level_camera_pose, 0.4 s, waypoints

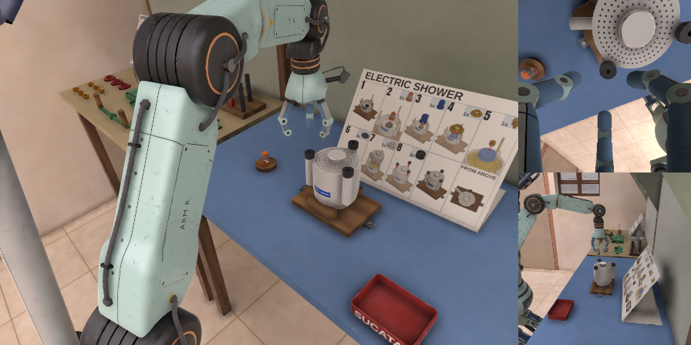R 69 429 718, 0 100 0, -26 0 -97, 55, tips 0 -36 147, 30 18 147, -31 18 147. Camera 658, -6 60 80, 99 11 0
R517607429500600500474500403055t500500500i500500500m500500500

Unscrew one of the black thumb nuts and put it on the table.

R518615429501600501474501403030t500513497i485491495m515491495
